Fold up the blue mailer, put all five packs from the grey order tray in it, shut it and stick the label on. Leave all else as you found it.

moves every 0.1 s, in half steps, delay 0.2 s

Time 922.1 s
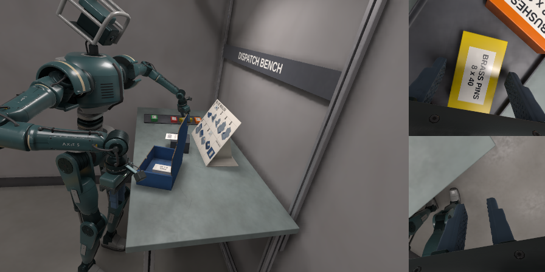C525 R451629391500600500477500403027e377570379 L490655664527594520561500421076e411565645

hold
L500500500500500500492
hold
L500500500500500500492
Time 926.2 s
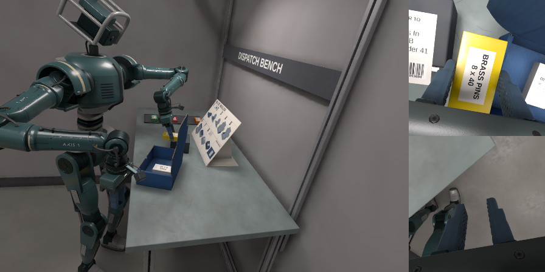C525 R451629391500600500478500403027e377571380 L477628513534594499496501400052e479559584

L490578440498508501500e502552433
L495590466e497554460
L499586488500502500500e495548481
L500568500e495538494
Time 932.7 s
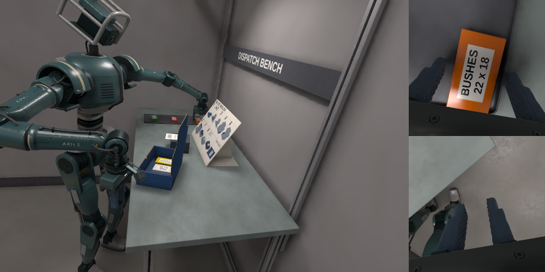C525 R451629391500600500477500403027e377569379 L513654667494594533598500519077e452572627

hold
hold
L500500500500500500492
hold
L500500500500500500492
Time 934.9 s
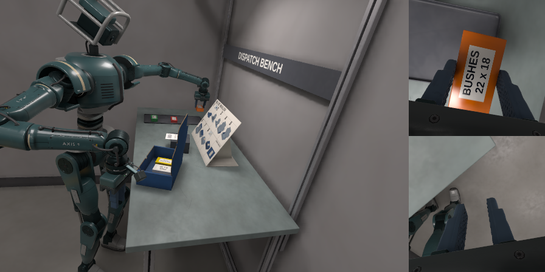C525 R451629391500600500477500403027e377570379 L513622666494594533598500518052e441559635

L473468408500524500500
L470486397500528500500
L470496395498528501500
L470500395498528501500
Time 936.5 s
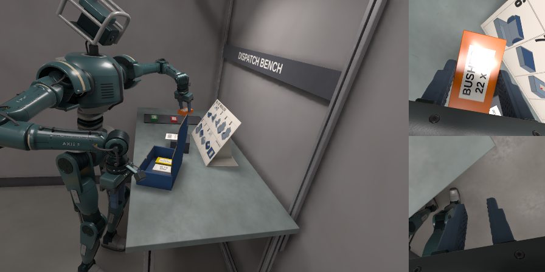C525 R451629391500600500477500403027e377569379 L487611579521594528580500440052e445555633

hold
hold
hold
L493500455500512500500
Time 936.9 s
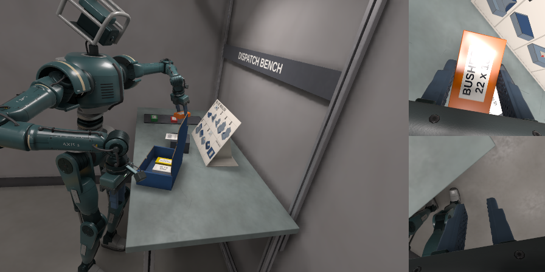C525 R451629391500600500478500403027e377570379 L486612574522594526577500436052e448554630

L484506409500524500500
L481510389502528499500
L482512391500528500500e574488416
L483512392500530500500
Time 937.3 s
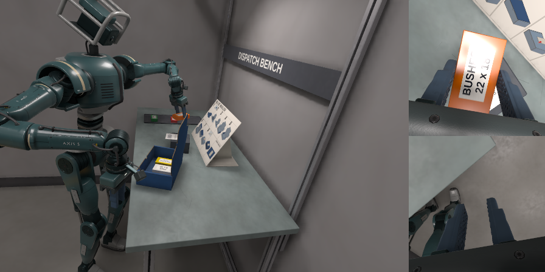C525 R451629391500600500477500403027e377570379 L483614559526594523567500426052e460553620

L486514392500530500500
L488516391500528500500
L488516391498528501500e545504403
L486518392498528501500e535504398
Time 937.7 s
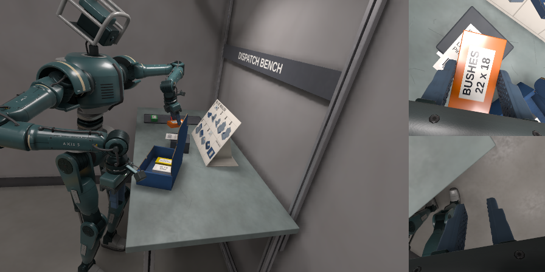C525 R451629391500600500477500403027e377570379 L480617535530594518550501413052e473553599

L486518392499528498500e528508398
L489518393499528498500e519512400
L489516393500528500500e512512403
L488516391500528500500e506514405
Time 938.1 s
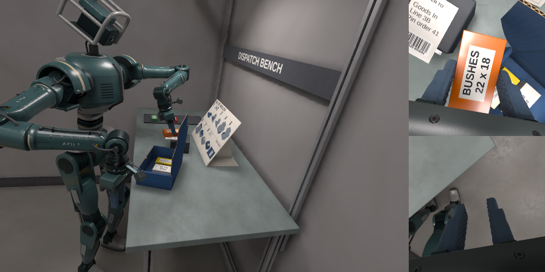C525 R451629391500600500477500403027e377569379 L477621512533594511531500405052e479555577

Re500502500 L488516391498528501500e501514406
L488518391497528500500e492512410
L489522393499528498500e487516414
Re500498500 L490530397499528498500e481522416
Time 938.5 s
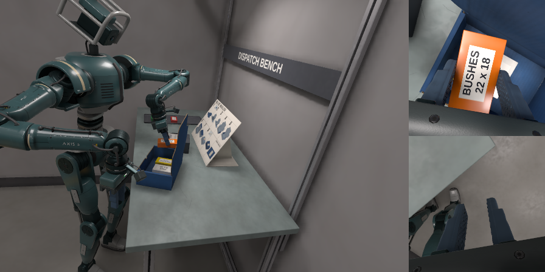C525 R451629391500600500477500403027e377570379 L474625491533594505513500401052e479558556

L490544407500526500500e478530424
L492566430500520500500e478542441
L496584455499512498500e481550462
L500586480499506498500e485550476
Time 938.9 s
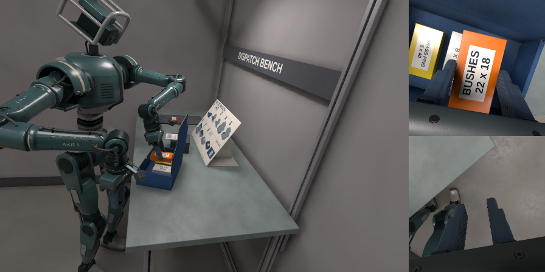C525 R451629391500600500477500403027e377570379 L472634470534594498493500400052e474565539

L501574494e489540488
L501554502e493530498
L501534502e495518496
L501514502
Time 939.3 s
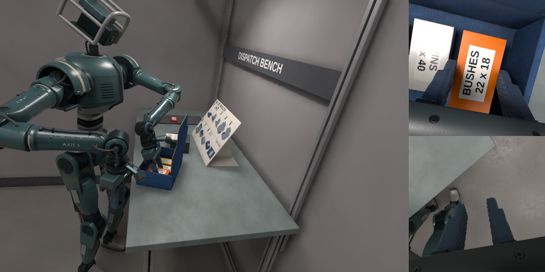C525 R451629391500600500477500403027e377570379 L471651466534594497489500401052e471575535

hold
hold
L501486502500500500515
L501464502500500500509
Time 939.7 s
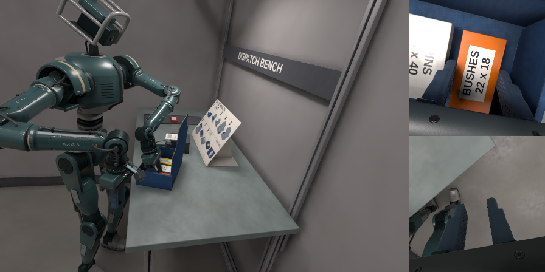C525 R451629391500600500477500403027e377570379 L471654466534594496489500401052e471575535

L500434500
L500416503
L500406510501496502500e513446518
L500406523500492503500e515442526
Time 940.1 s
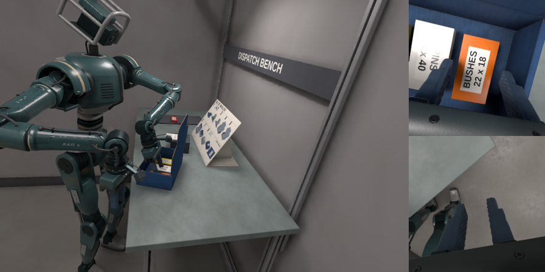C525 R451629391500600500477500403027e377570379 L471642466534594496489500401061e473569537

L499422551497486502500e520454550
Re500500500 L498446580497478502500e522468571
L498472600496472505500e520482583
L497492608496468505500
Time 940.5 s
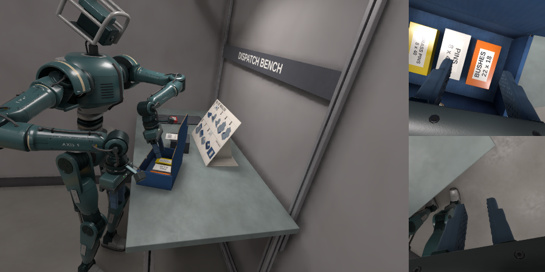C525 R451629391500600500478500403027e377570379 L471624479533594498502497400061e477559547

L495500609496468505500
L495502609496468505500
L495504609496468505500
L495504609496468505500e491496607
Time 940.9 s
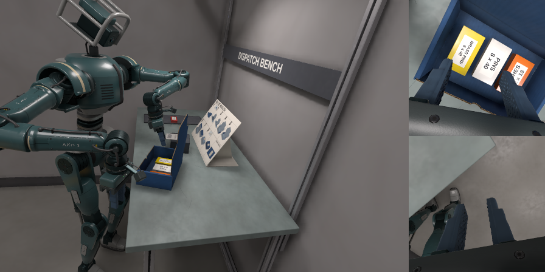C525 R451629391500600500477500403027e377571379 L470623503529596502525494403061e480559568

L495502609496468505500
L495502609496468505500
L492504609496470505500
L494502608496470505500
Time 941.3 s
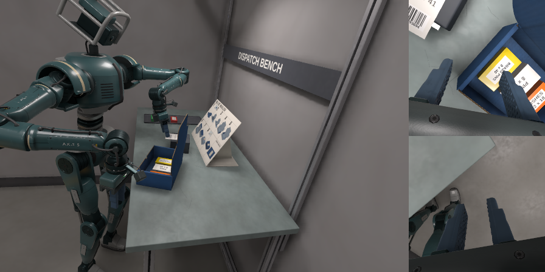C525 R451629391500600500477500403027e377570379 L469624526525597505547492412061e476559592

L495502606496468505500
L495500606496468505500e422496612
L495500606496470505500
L494500608496470505500
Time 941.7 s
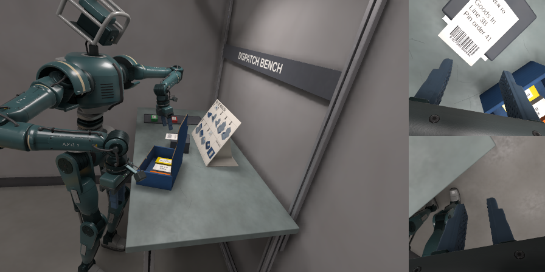C525 R451629391500600500477500403027e377570379 L469624546521598506564491424061e462559617

L494502608496468505500
L495500606496468505500
L495500606496470505500
L495500606495470504500
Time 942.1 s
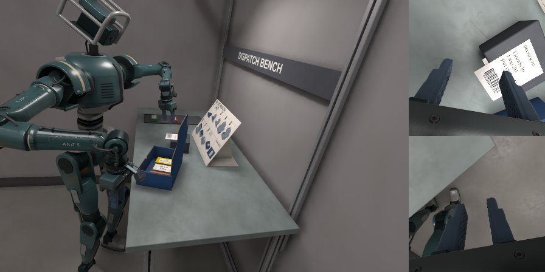C525 R451629391500600500477500403027e377570379 L468624573515599507582491443061e437560637

L495500606495468504500
L495500606496468505500e391508518
L494500605496470505500e403512508
L496500604496470505500e417512503
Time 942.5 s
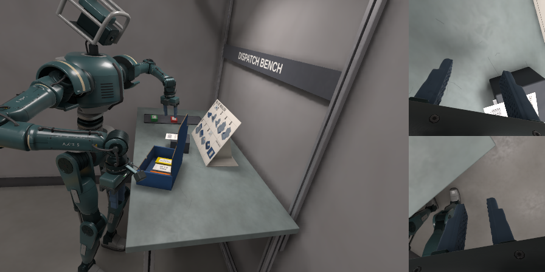C525 R451629391500600500477500403027e377570379 L467624596510599505593493464061e411561645

L495502606496470505500e429506499
L495502606496468505500e442506496
L495500606498468504500e456502495
L497498605498470504500e466506495
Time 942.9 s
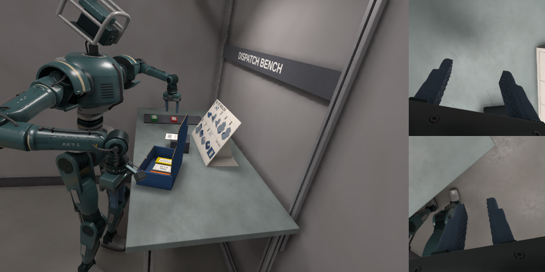C525 R451629391500600500477500403027e377570379 L466624619505600504599495487061e395563645

L496500604495470504500
L496504604495470504500
L497518598496472505500
L499534584498476504500
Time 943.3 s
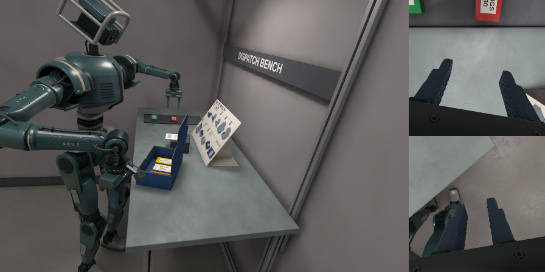C525 R451629391500600500477500403027e377570379 L465625641502600501600498509061e389564644

L499550551500484503500e511506502
L497554520
L500536503
hold
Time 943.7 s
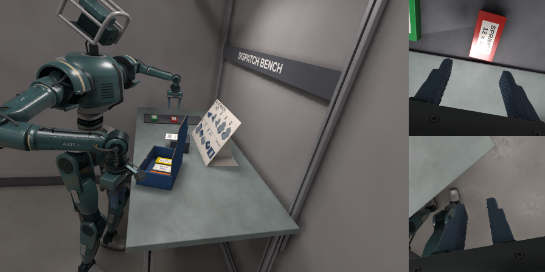C525 R451629391500600500478500403027e377570379 L465634651500600499598501519061e392564645

hold
hold
hold
L506524515500500500511
L510548530500502500500
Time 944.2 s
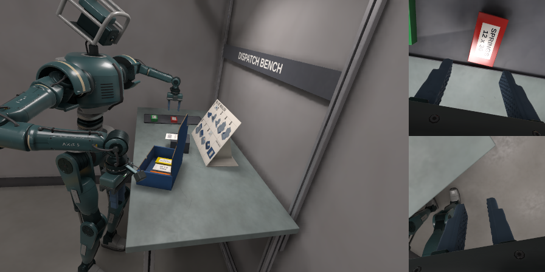C525 R451629391500600500477500403027e377570379 L465635651500600500598500519061e392564645

L511570532
L507578522
L504566512
L501546504
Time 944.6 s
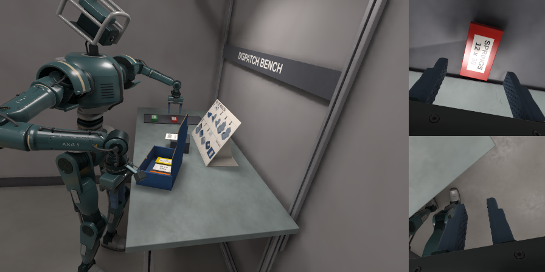C525 R451629391500600500477500403027e377570379 L467649657499600500598501518072e399564646

L500524500e507506500
hold
hold
hold
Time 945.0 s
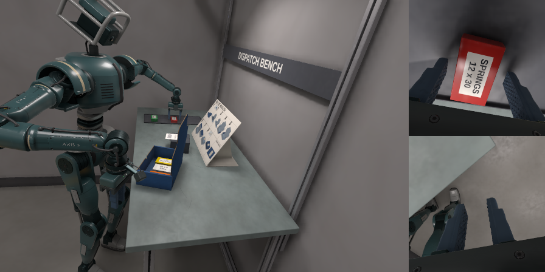C525 R451629391500600500477500403027e377570379 L467656657500600500598500518072e402565646

L500500500500502500492
hold
L500500500500500500492
L500500500500500500492
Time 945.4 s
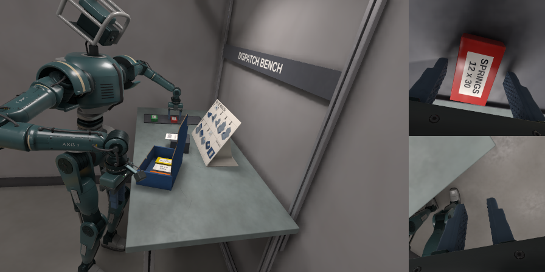C525 R451629391500600500477500403027e377570379 L467655657500600500599500517064e402565646

L500500500500500500492
L500500500500500500492
L500500500500500500492
L500500500500500500492
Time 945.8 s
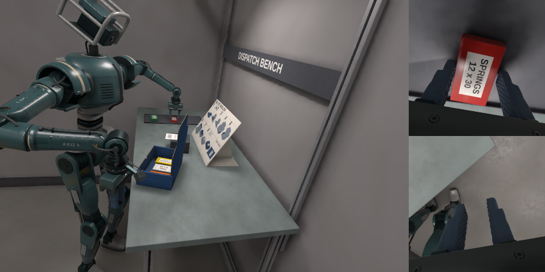C525 R451629391500600500477500403027e377570379 L467655657500600500598500517048e402565646

hold
hold
L500496500
L500478500
L500456500
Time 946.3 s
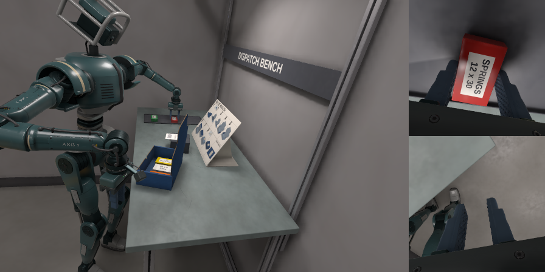C525 R451629391500600500477500403027e377570379 L467655657500600500598500517047e402565646

L500428500
L502408496
L501400484500504500500e468500497
L499404468500510500500e475506497
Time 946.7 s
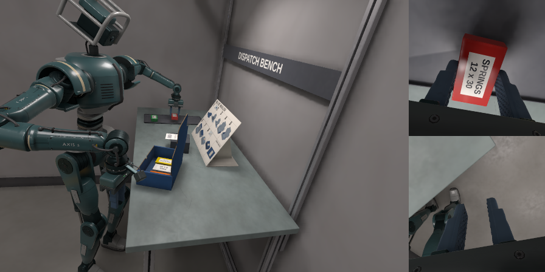C525 R451629391500600500477500403027e377570379 L467641657500600500598500517047e396564645

L500426440500518500500
L502454413498526501500
L501480396498532501500
L501494392498532501500
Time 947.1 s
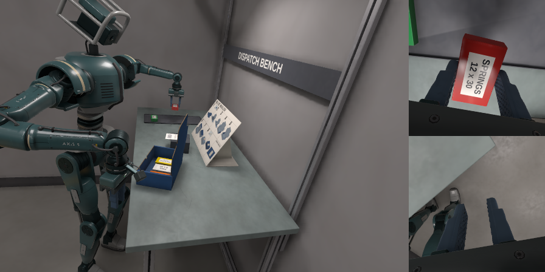C525 R451629391500600500477500403027e377570380 L467625645500600500600500505047e392564645

L501500392498532501500e520504503
L501500392498534501500
L502500390500534500500
L501500389500532500500
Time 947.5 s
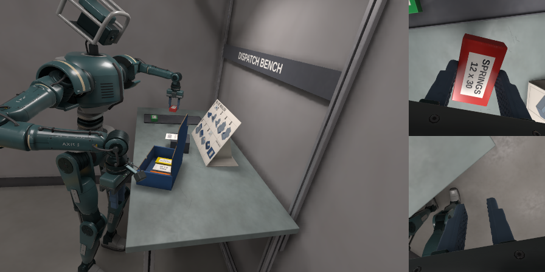C525 R451629391500600500478500403027e377570379 L467624624500600500599500483047e396564645

L499500390497532500500
L501500392497534500500
L502500393498534501500
L502500393500534500500
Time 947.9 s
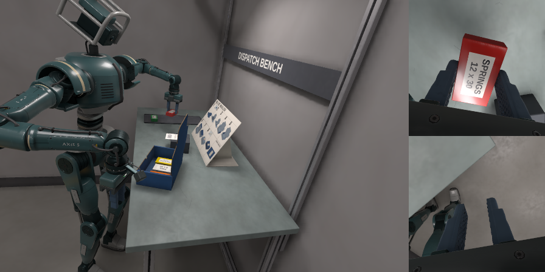C525 R451629391500600500477500403027e377570379 L467624598500600500590500456047e409561645

L501500392500532500500
L501500392498532501500
Re500502500 L501500392498532501500e614490451
L503502392497534500500e612484440
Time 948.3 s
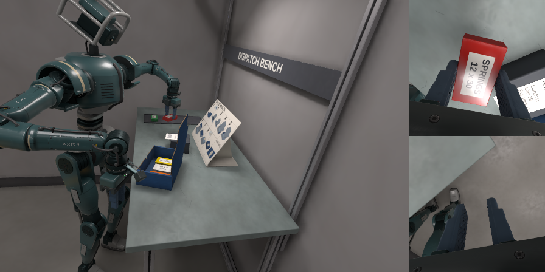C525 R451629391500600500477500403027e377570379 L467624577500600501578501438047e432561640

L505502394499534498500e610490427
L503502392500532500500e605494417
L506504392500532500500
L506506392497532500500
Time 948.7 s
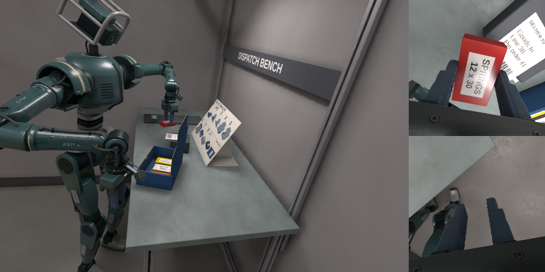C525 R451629391500600500477500403027e377570379 L467625551500600501558501419047e457558624

L506508392497534500500
L509506393498534501500
L511508392500534500500e552500393
L511510392499532498500e541502389
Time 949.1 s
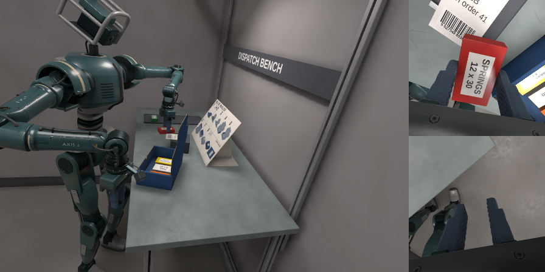C525 R451629391500600500477500403027e377570379 L469626527500600500536501407047e473559601

L512510393499532498500e530504394
L512510393497532500500
L513514395498532501500
L513522398500532500500
